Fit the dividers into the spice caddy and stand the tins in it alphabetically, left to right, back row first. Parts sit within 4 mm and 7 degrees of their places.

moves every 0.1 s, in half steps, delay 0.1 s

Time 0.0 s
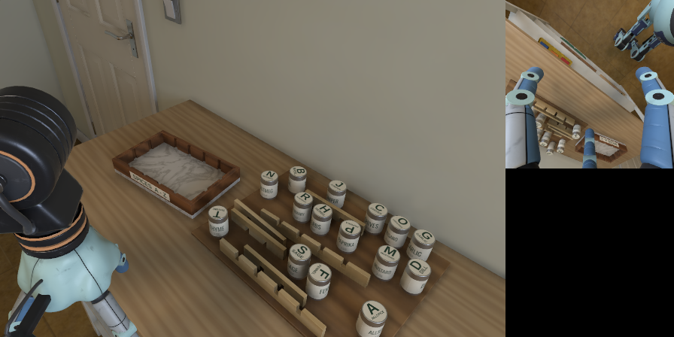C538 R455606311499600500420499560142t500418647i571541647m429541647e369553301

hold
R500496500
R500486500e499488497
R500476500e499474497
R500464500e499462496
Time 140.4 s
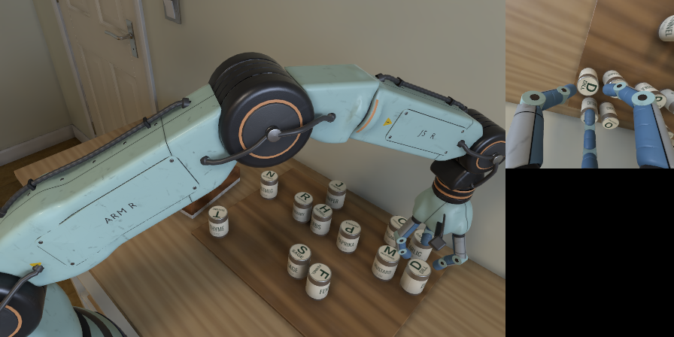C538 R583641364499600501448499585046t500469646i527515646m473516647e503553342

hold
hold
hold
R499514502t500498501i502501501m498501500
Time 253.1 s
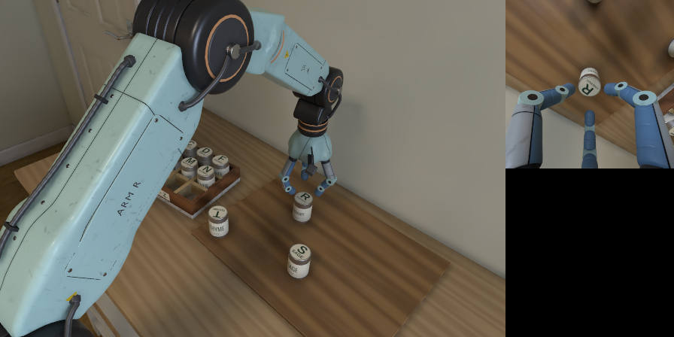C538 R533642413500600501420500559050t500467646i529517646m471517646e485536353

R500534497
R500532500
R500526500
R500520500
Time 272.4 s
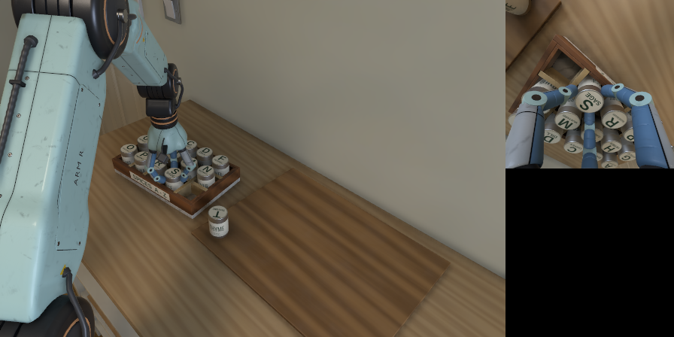C538 R454650433500600500410500544042t500471646i525515646m474515646e450533366

Rt500499500i503501500
Rt500498500
Ri502501500
hold
R500494500
R500484500m499501500
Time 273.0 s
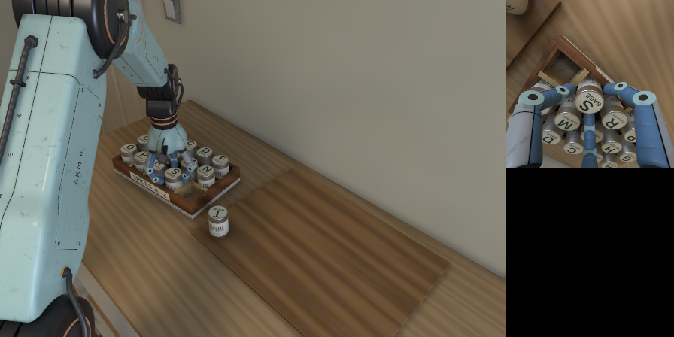C538 R454650433500600500410500544049t500467646i528516646m472516646e450533366

R500474500500504500500
R500470500500510500500
R504468496500522500500
R510472490500540500500
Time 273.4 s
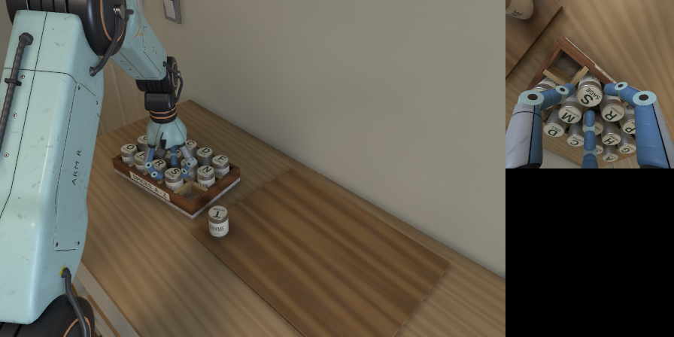C538 R454646433500600500412500547050t500467646i529517646m471517646e450530364

R516478482500554500500
R521484476500562500500
R526488475499566501500
R527492473499566501500
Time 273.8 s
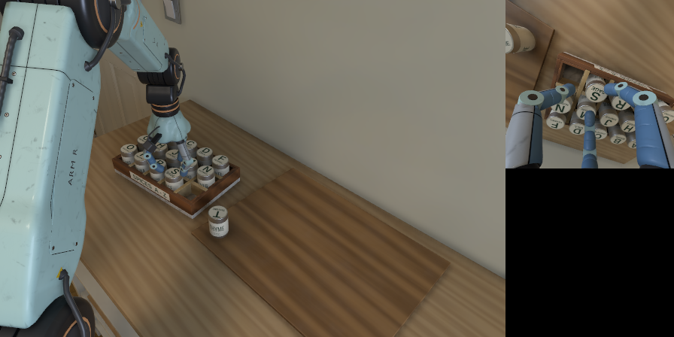C538 R457640430501600500436500577050t500467646i529517646m471517646e451527359

R528496472500568500500
R527496470500568500500
R526496472500566500500
R526498472500566500500
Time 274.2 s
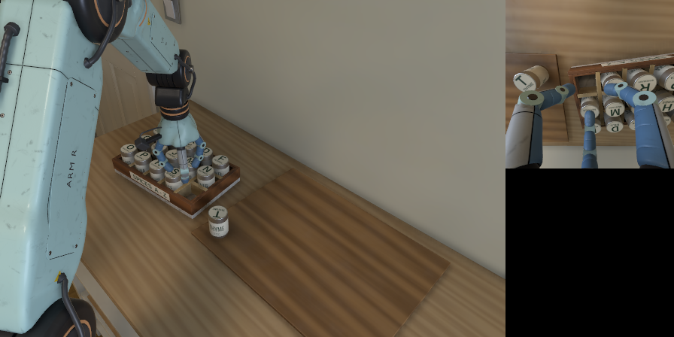C538 R463639424500600500482500598050t500467646i529517646m471517646e453523355

R526500472500566500500
R528502472500568500500
R528500472500566500500
R528500472500566500500
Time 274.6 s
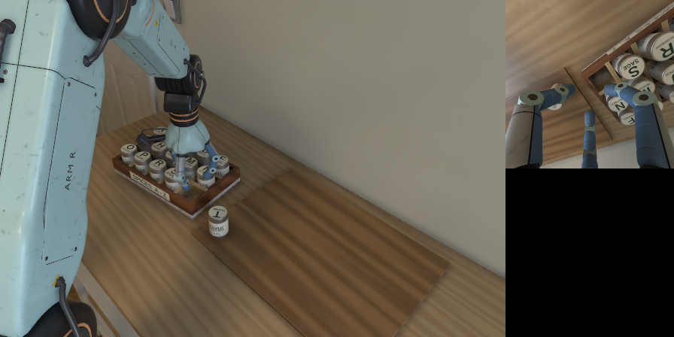C538 R469639417500600500532500595050t500467646i529517646m471517646e456521351

R526500472500568500500
R526502472500568500500
R528502472500566500500
R528502472500566500500
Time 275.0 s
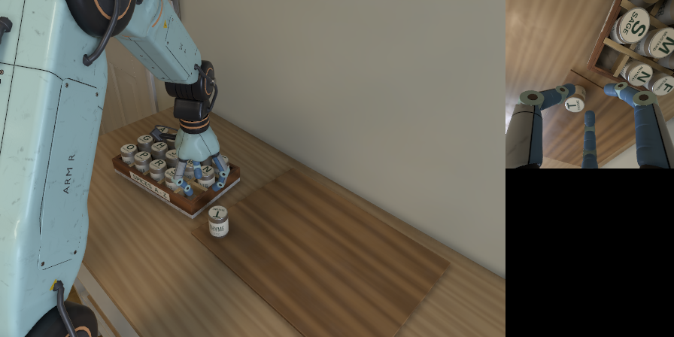C538 R475639411500600500575500567050t500467646i529517646m471517646e458519347

R526502475500564500500
R523504475500556500500
R518506479500548500500
R514506483500540500500
